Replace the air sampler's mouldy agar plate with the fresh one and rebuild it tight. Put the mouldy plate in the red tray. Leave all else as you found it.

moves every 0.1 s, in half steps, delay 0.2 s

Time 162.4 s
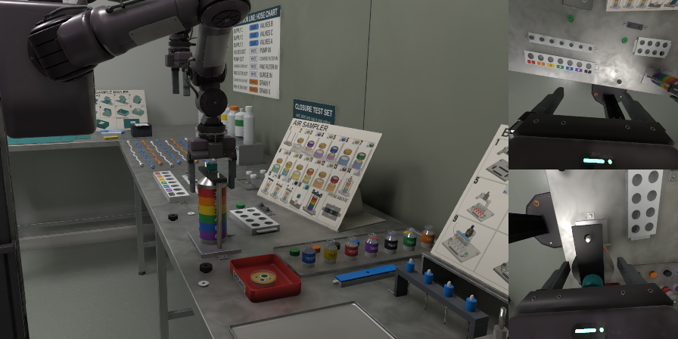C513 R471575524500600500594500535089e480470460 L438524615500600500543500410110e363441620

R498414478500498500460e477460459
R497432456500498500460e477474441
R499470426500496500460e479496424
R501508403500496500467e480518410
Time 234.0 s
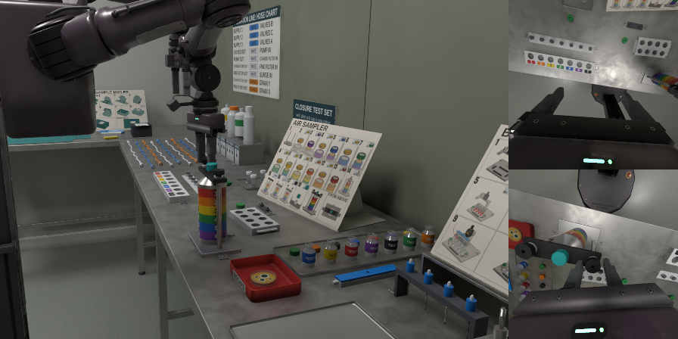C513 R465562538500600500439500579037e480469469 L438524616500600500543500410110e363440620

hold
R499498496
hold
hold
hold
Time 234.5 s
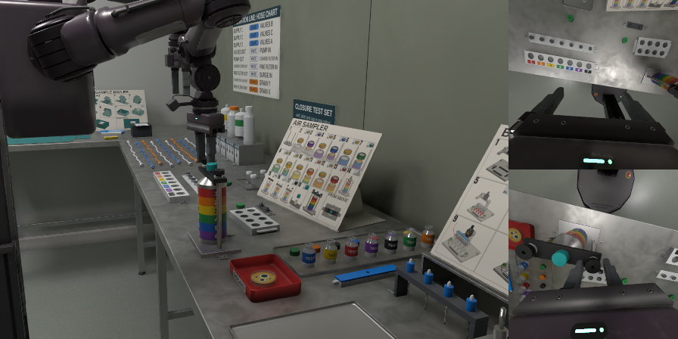C513 R465562538500600500439500579037e480469469 L438524615500600500543500410110e363440620

R497498497500486500500
R497498497500464500500
R497500497500434500500e494484505
R497500497500408500500
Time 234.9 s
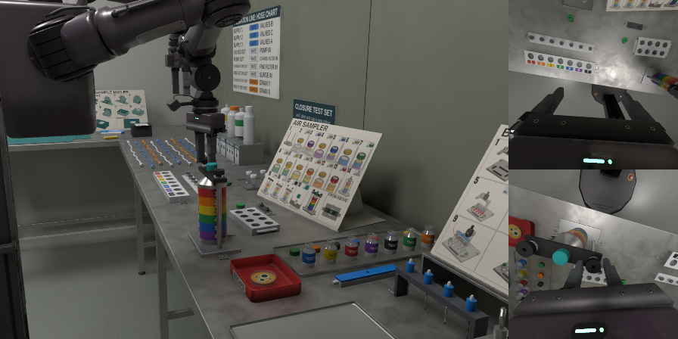C513 R465562538500600500432500573037e480469469 L438524615500600500543500410110e363440620

R499498498500398500500
R499498498500396500500e491480508
R499500496500396500500
R499500496500396500500
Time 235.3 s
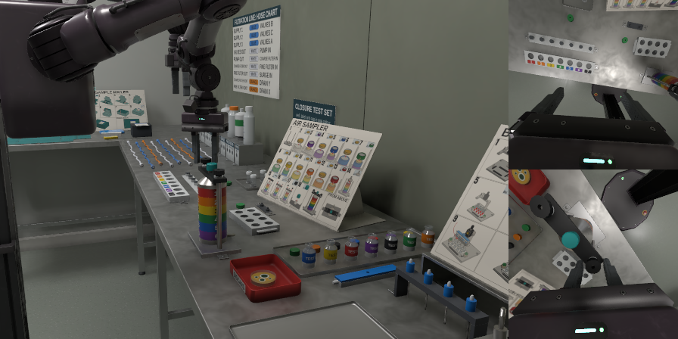C513 R465562538500600500401500513037e478465470 L438524615500600500543500410110e363440620

R499498498500396500500e489476509
R497498497500394500500
R497498497500394500500
R497500497500396500500e488478510
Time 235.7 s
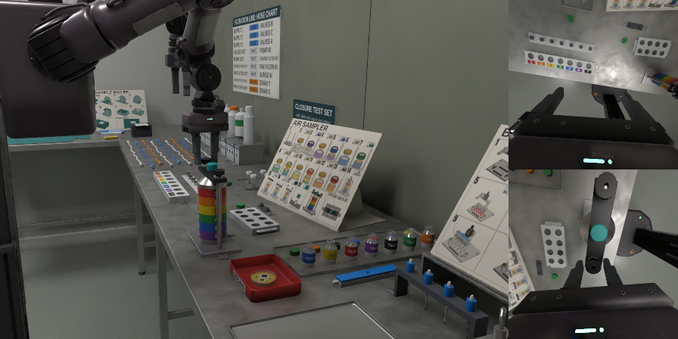C513 R465562538500600500422500437037e476460471 L438524615500600500543500410110e363440620

R500500497502396499500
R500498497502396499500
R499498498500396500500e483476511
R499498498500396500500
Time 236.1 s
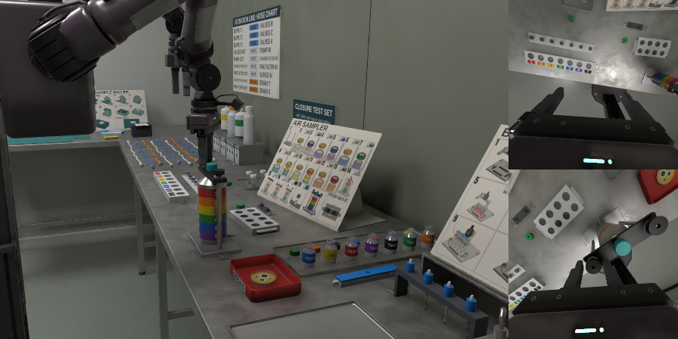C513 R465562538500600500493500400037e473455473 L438524616500600500543500410110e363440620

R499498496500396500500
R499498496500396500500e482478512
R499500498500396500500
R499500498500396500500e497496505
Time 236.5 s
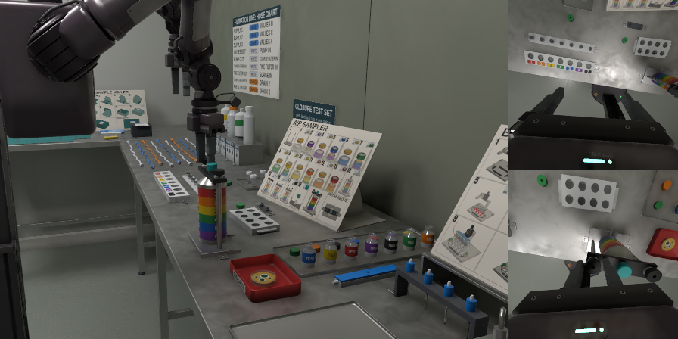C513 R465562538500600500567500426037e470450475 L438524616500600500543500410110e363441620

R497498497500396500500
R499498496500396500500e504504499
R499498496500396500500
R500500497501394502500e503502500
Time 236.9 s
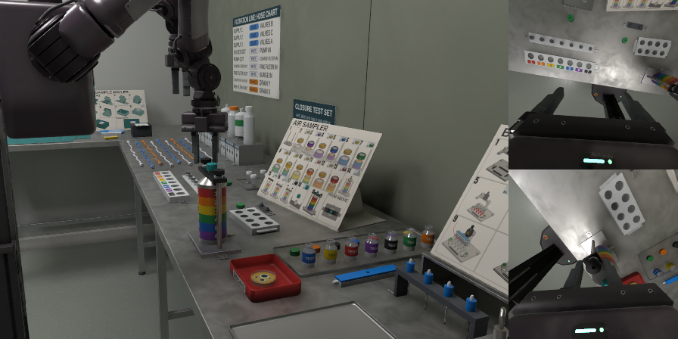C513 R465562538500600499600500497037e467447476 L438524616500600500543500410110e363441620

R499500498500394500500
R499498498500396500500e503504500
R497498497500396500500
R499500496500396500482e504504499
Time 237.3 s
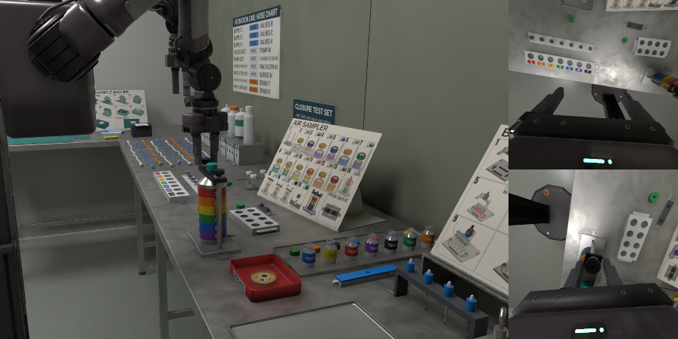C513 R465562538500600500570500571037e467447477 L438524615500600500543500410110e363440620

R499498496500396500500
R499498498500404500500
R499498498500440500500
R497500497500488500500
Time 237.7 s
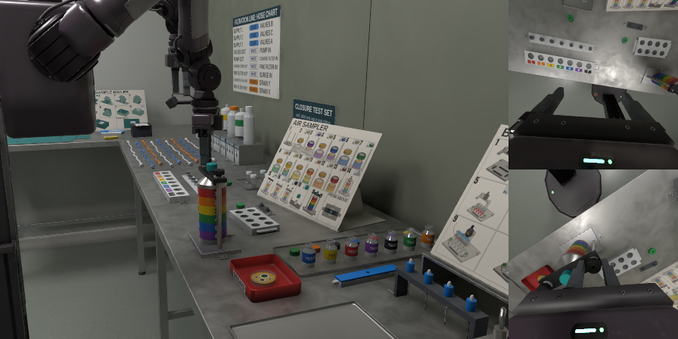C513 R465562538500600500499500600028e467447476 L438524615500600500543500410110e363440620

R497500497500544500500
R497500497500588500500
R497500497500606500490
R497500497500608500500
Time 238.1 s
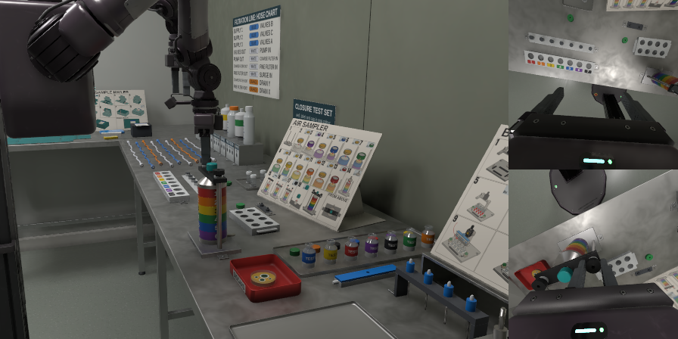C513 R465562538500600500506500600027e466446477 L438524616500600500543500410110e363440620

R497500497500608500500
R499498498500608500500
R499498498500608500500e515524493
R499498498500608500500
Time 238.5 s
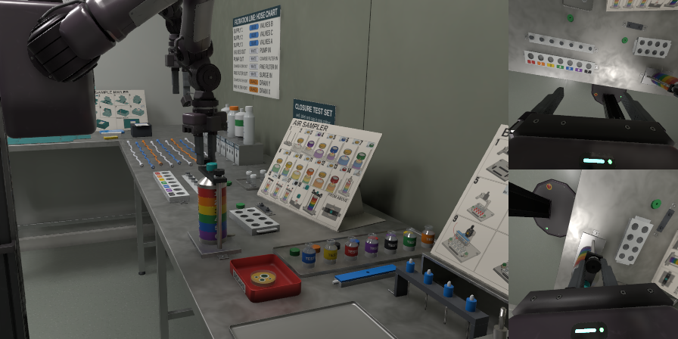C513 R465562537500600500578500563027e471452474 L438524615500600500543500410110e363440620

R499498498502608499500
R499498498502608499500e513522494
R499498498500608500500
R499498498500606500500
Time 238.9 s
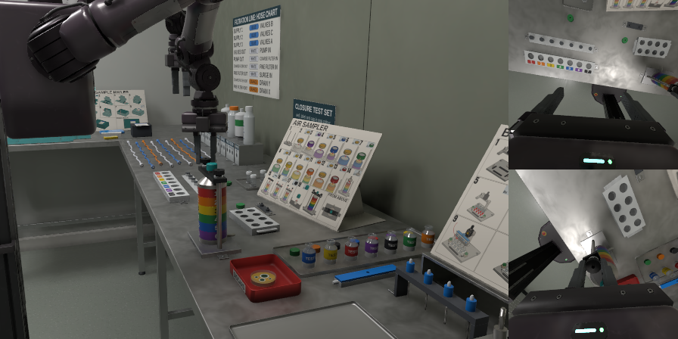C513 R465562537500600500599500484027e474458472 L438524615500600500543500410110e363441620

R499498498502608499500e510522497
R499498498502608499500
R500498497500606500500
R500498497500608500500e507520499
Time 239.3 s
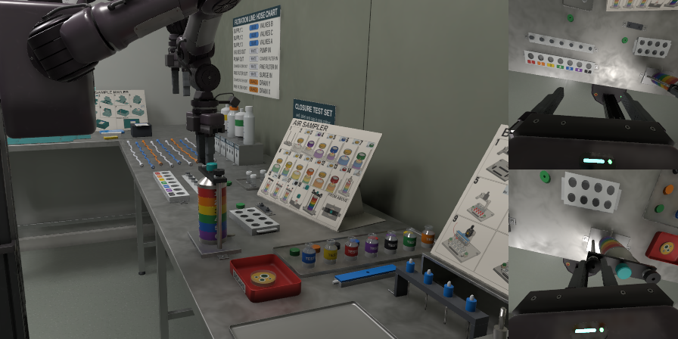C513 R465562537500600500555500416027e477463471 L438524615500600500543500410110e363440620

R500498497502608499500
R500498497500608500500e500500503
R500498497500608500500
R500498497500608500500e501504502
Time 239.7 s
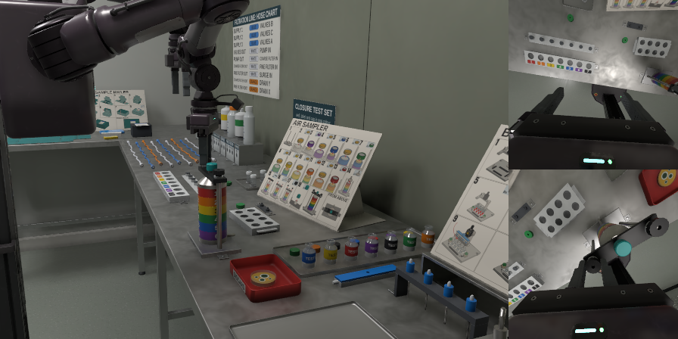C513 R465562538500600500475500403027e479467469 L438524616500600500543500410110e363440620

R500498497500608500500e497492505
R500498497499608498500
R500498497500606500500e501506502
R499498496500606500500e497492500
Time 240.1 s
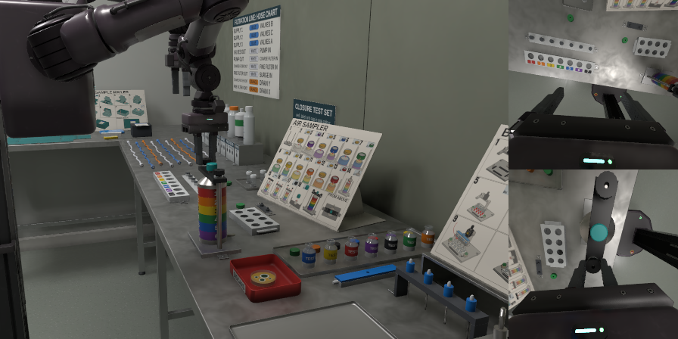C513 R465562538500600500411500454027e479467470 L438524616500600500543500410110e363440620

R499498496500608500500
R499498496500608500510e504514499
R499498496500608500500
R499498496500600500500
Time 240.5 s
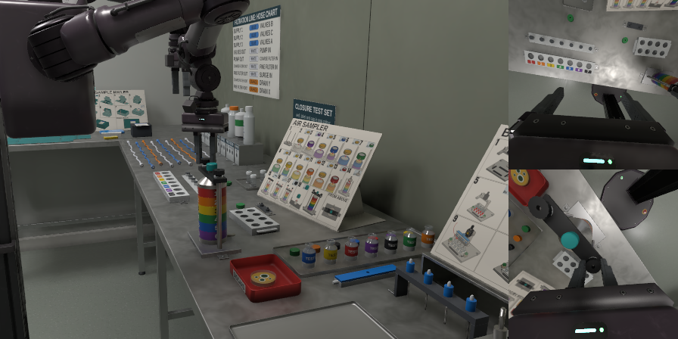C513 R465562538500600500406500534027e479468469 L438524616500600500543500410110e363440620

R499498496500562500500
R497498497
hold
hold
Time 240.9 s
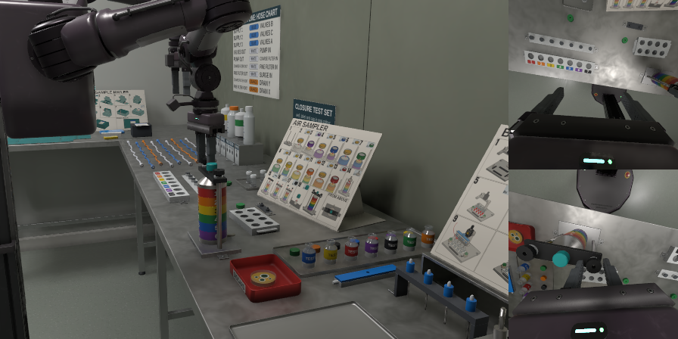C513 R465562537500600500441500581037e480471469 L438524615500600500543500410110e363440620

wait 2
R497500497500454500500e495486507
R497500497500408500500
R499498498500394500500
R499498498500392500500e492478506
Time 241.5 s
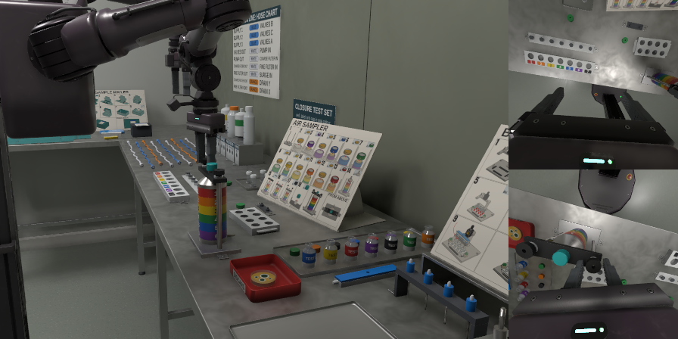C513 R465562537500600500430500571037e480470469 L438524615500600500543500410110e363440620

R499498498500392500500
R497498497500394500500
R499500496500392500500e491478505
R500500497502392499500
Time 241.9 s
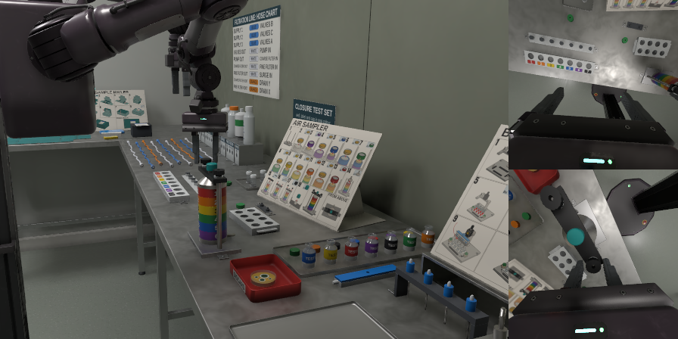C513 R465562538500600500400500496037e478465470 L438524615500600500543500410110e363440620

R499498498500394500500
R497498497500394500500e488478507
R497498497500392500500
R497498497500392500500
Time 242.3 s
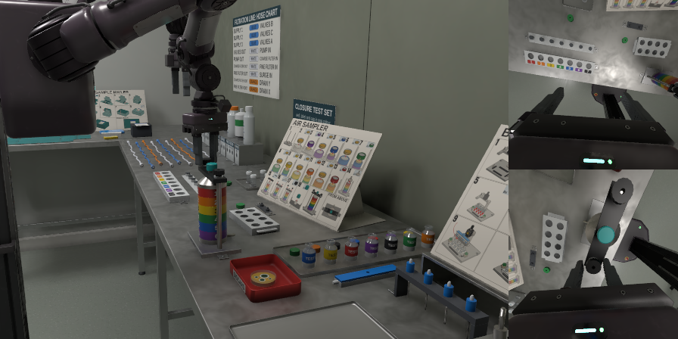C513 R465562538500600500436500424037e476461471 L438524615500600500543500410110e363440620

R499500498500392500500e486476509
R500500497500394500500
R497498497500394500500
R497498497500392500500e483476511
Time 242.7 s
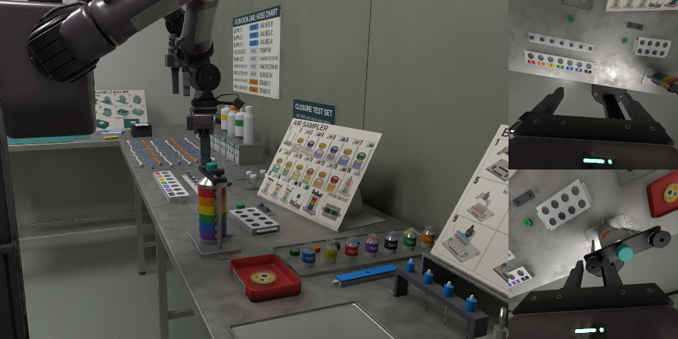C513 R465562538500600500514500401037e473455473 L438524615500600500543500410110e363441620

R500498497500392500500
R499498498501392502500e482476512
R497500497501394502500
R500498497500394500500e497496505
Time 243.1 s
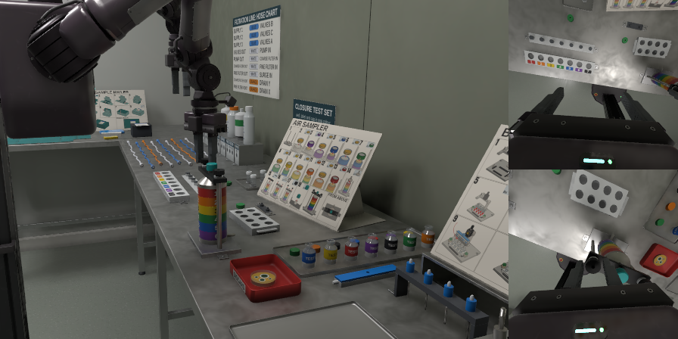C513 R465562537501600499582499443037e469450475 L438524616500600500543500410110e363441620

R499498496500392500500
R500498497500392500500e503504500
R497500497500392500500
R497500497500394500500e503504500
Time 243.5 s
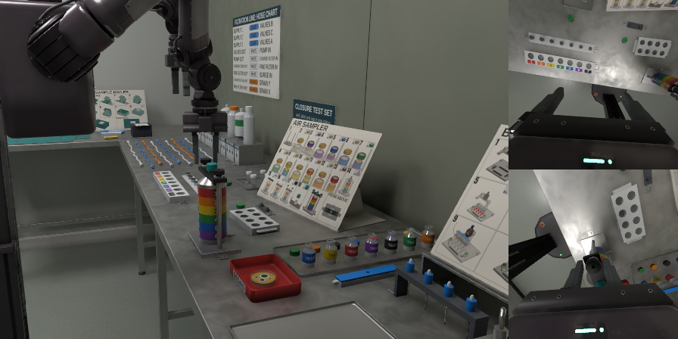C513 R465562538500600500597500523037e467447476 L438524616500600500543500410110e363440620

R499498498500394500500
R499498498500392500482e503504500
R500498497500392500500
R499500496500400500500
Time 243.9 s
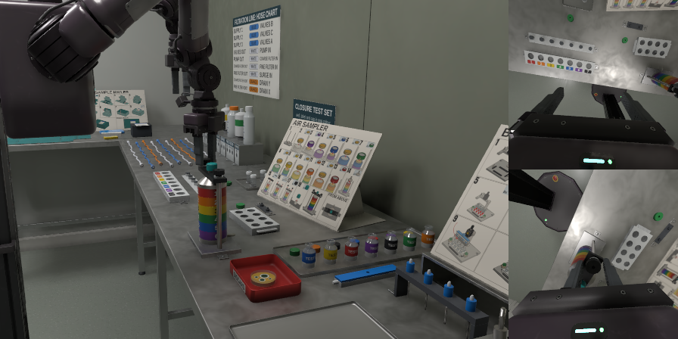C513 R465562538500600500549500587037e467447477 L438524615500600500543500410110e363441620

R497500497500438500500
R497500497500488500500
R497500497500544500500
R497500497500588500500
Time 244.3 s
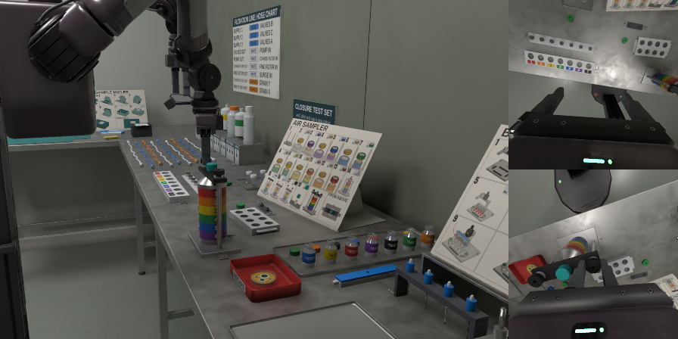C513 R465562538500600500483500599027e465445477 L438524616500600500543500410110e363441620

R497500497501606502500
R497500497500608500490
R499500498500608500500e519524495
R499500498500608500500
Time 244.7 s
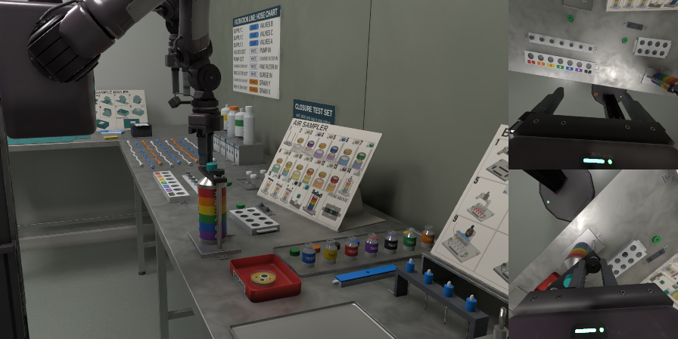C513 R465562538500600500537500593026e469449475 L438524616500600500543500410110e363441620

R499500498502608499500
R499500498502608499500
R499500498502608499500e513522494
R499500498502608499500
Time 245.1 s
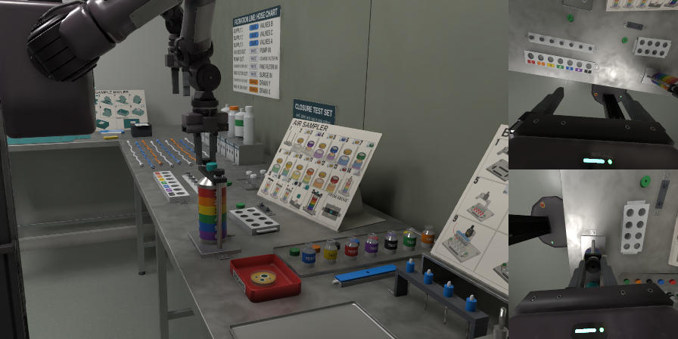C513 R465562537500600500594500535026e473455473 L438524615500600500543500410110e363440620

R499500498502608499500
R499500498502606499500
R499500498502606499500e509520498
R500500497500608500500
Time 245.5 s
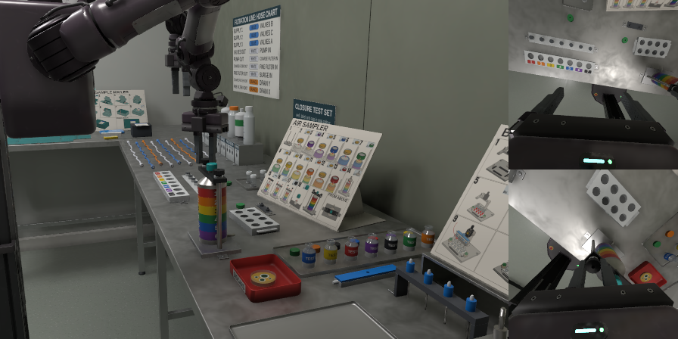C513 R465562537500600500589500454026e476460471 L438524615500600500543500410110e363440620

R500500497500608500500
R500500497500608500500
R500500497500608500500e507518499
R500500497500608500500e500502503
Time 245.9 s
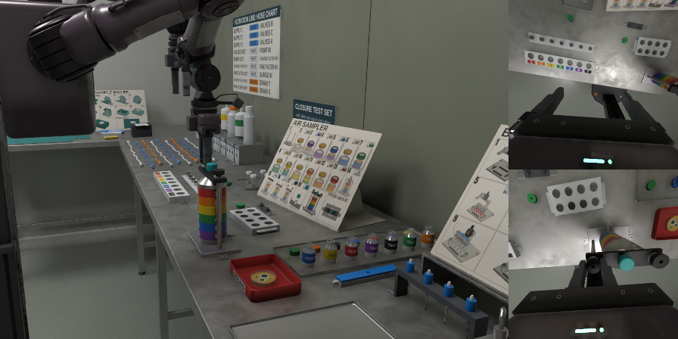C513 R465562538500600500526500403026e478465470 L438524616500600500543500410110e363440620

R500500497500608500500e498496504
R500500497500608500500
R500500497500608500500e498498504
R500498497500608500500e497494505
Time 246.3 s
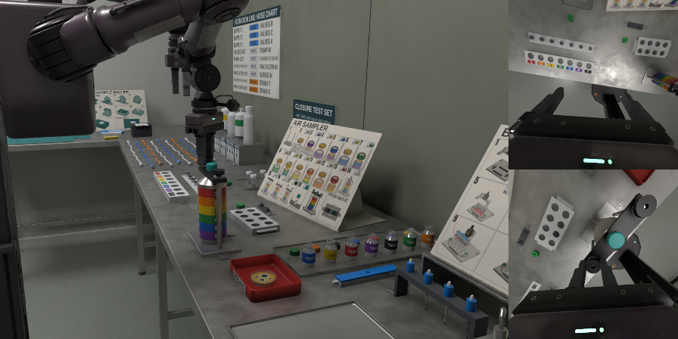C513 R465563538500600500446500416026e479467470 L438524616500600500543500410110e363440620

R500498497500608500500
R500498497500608500500e500498503
R499498496500606500500e497492505
R499498496500606500511
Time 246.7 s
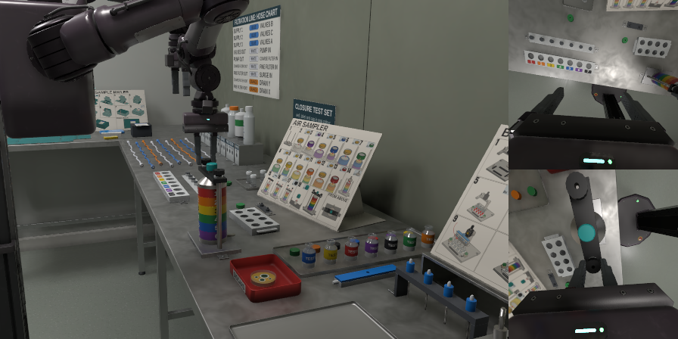C513 R465563538500600500401500484026e479468469 L438524616500600500543500410110e363440620

R499498496500608500500
R499498496500602500500e504516502
R499498496500562500500
R497500497500520500500
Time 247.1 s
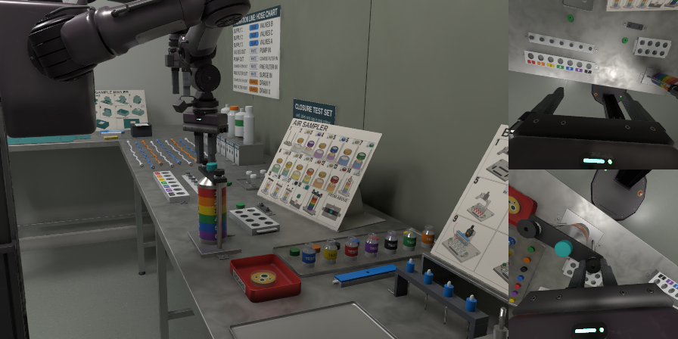C513 R465563538500600500421500562026e480470469 L438524616500600500543500410110e363440620

hold
hold
hold
hold
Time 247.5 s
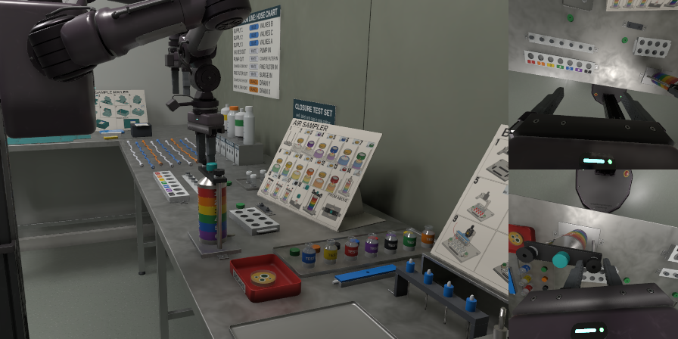C513 R465563537500600500442500581037e480470469 L438524615500600500543500410110e363440620

R497498497500456500500
R497498497500412500500
R497498497500400500500e492482506
R499498498500400500500
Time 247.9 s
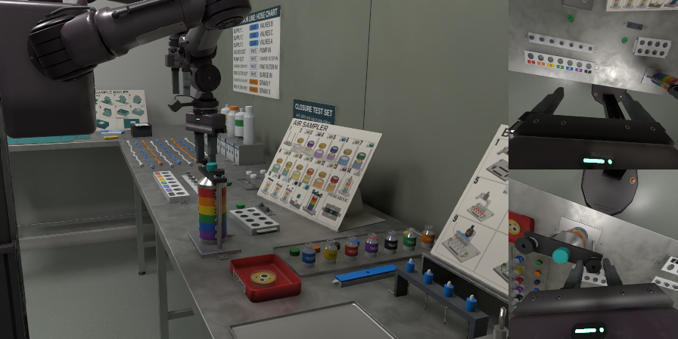C513 R465563537500600500424500565037e480470469 L438524615500600500543500410110e363440620

R499498498500400500500
R499498498500400500500e492478506
R500500497502400499500
R499500498502400499500
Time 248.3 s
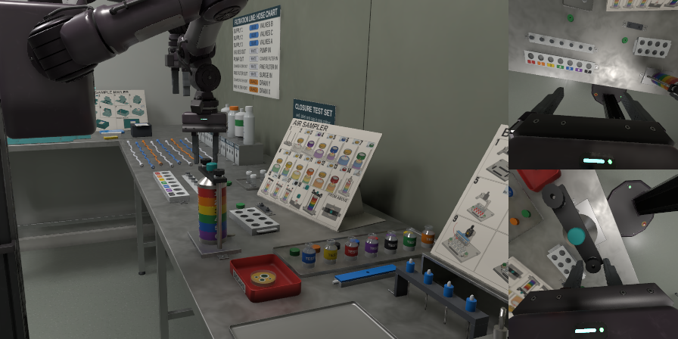C513 R465562538500600500400500493037e478466470 L438524615500600500543500410110e363441620

R497500497500400500500e489478509
R499498496500400500500
R497498497500400500500
R499498498500400500500e488478510
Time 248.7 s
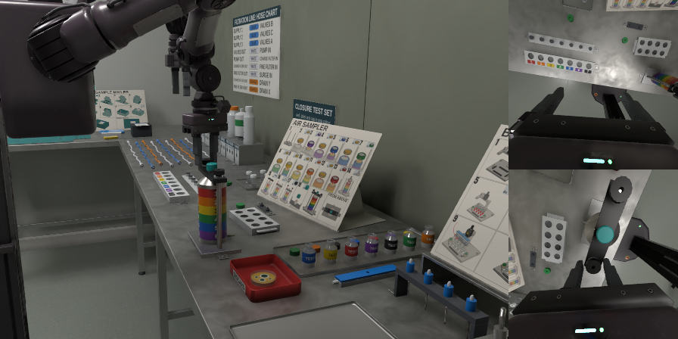C513 R465563538500600500434500425037e476461471 L438524615500600500543500410110e363440620

R500498497500400500500
R497498497500400500500
R497500497500400500500e485476510
R499500498500398500500
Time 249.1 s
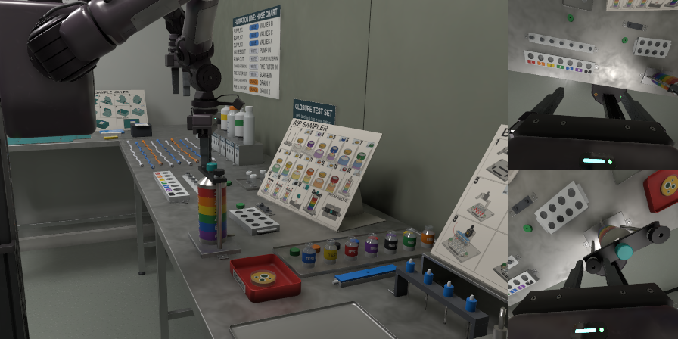C513 R465562538500600500505500400037e473456473 L438524616500600500543500410110e363440620

R499498498500398500500
R499498498503400500500
R499498496501400502500e483478511
R499498496500400500500
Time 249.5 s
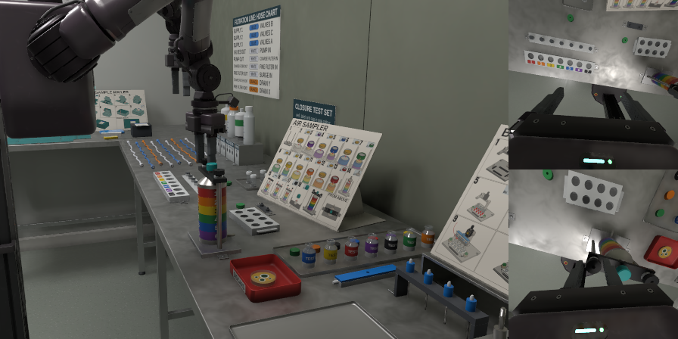C513 R465563538500600499574500433037e470451475 L438524616500600500543500410110e363440620

R500498497502400499500e497498505
R497500497500400500500
R499500498500400500500e504506502
R500498497500400500500e504506499
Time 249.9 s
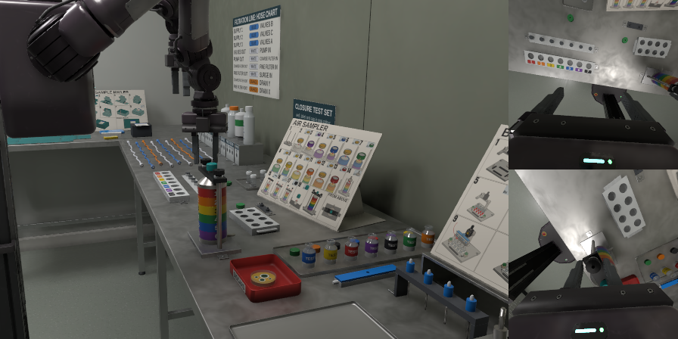C513 R465562538500600500600500504037e467447476 L438524616500600500543500410110e363440620

R499498496500400500500e504506499
R497500497500400500500
R497500497500400500500e500502503
R499498496500400500482
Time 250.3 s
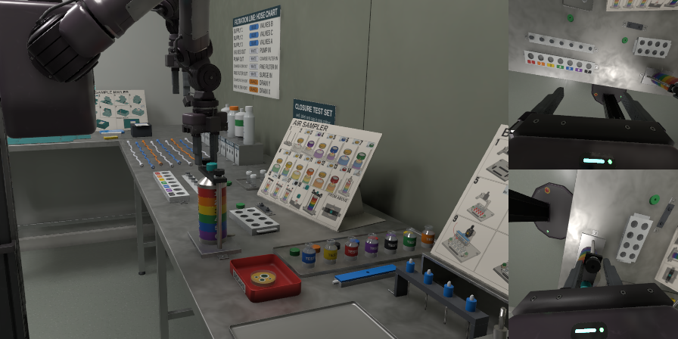C513 R465562538500600500568500573037e468448476 L438524615500600500543500410110e363440620

R500498497500400500500
R499498498500406500500
R497500497500442500500
R499500498500488500500
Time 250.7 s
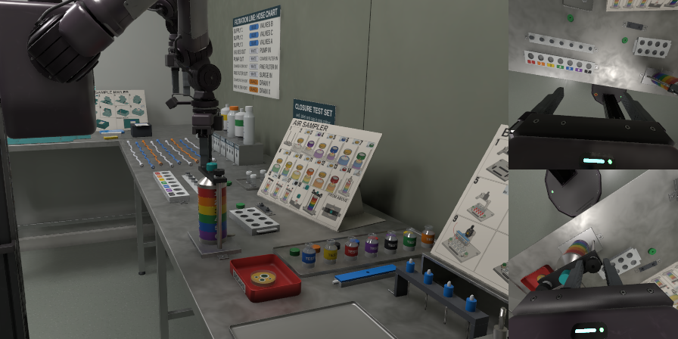C513 R465563538500600500498500600037e466446477 L438524615500600500543500410110e363441620

R499500498500544500500
R499500498500588500500
R499500498500606500500
R499500498502608499490
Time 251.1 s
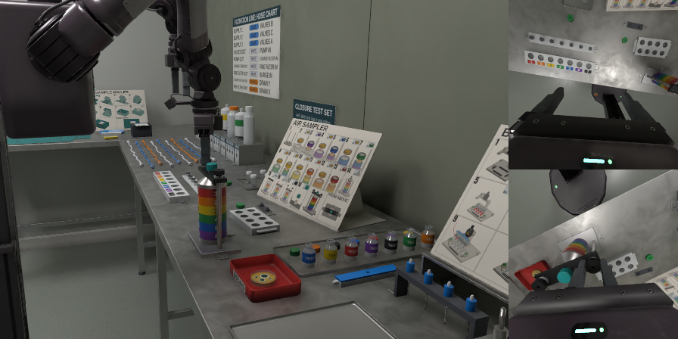C513 R465563538500600500506500600027e465445477 L438524615500600500543500410110e363441620

R499500498502608499500
R499500498500608500500
R499500498502608499500e518524493
R499500498502608499500
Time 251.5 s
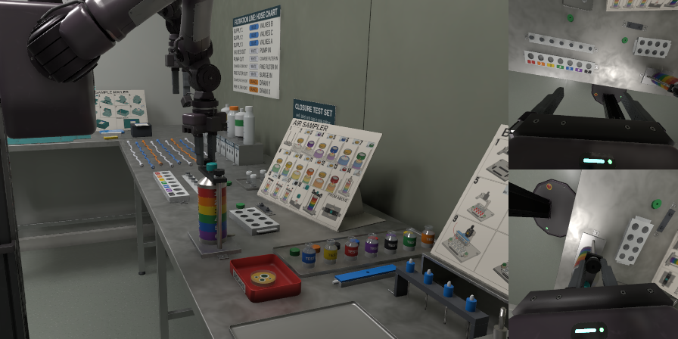C513 R465563538500600499578500563027e470451475 L438524615500600500543500410110e363441620

R499500498502608499500
R499500498502608499500e512522493
R499500498502608499500
R499500498502608499500
